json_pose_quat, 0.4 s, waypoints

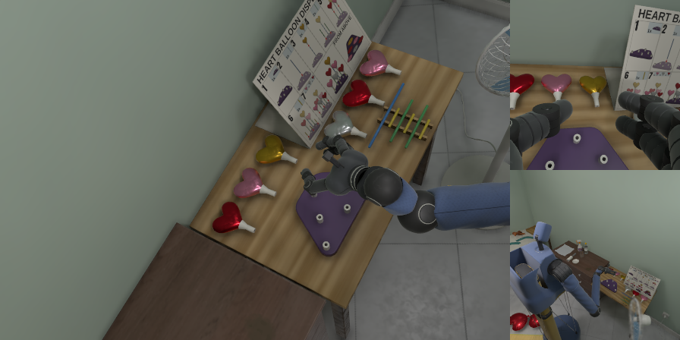R 818 -264 254, 75 -19 -63, -13 -98 15, 50, tips 0 -37 176, 15 35 178, -15 35 178. Base. Camera 434 237 1526, 35 -29 -89, -83 -54 -16
{"arm": {"position": [0.818, -0.264, 0.254], "rotation": [0.094, 0.903, -0.028, 0.417], "gripper": 0.050, "thumb": [0.000, -0.037, 0.176], "index": [0.015, 0.035, 0.178], "middle": [-0.015, 0.035, 0.178]}, "base": [0.000, 0.000, 0.000]}

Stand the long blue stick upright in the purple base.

{"arm": {"position": [0.802, -0.346, 0.211], "rotation": [0.018, 0.918, -0.255, 0.303], "thumb": [0.000, -0.037, 0.177], "index": [0.015, 0.036, 0.178], "middle": [-0.015, 0.036, 0.178]}}
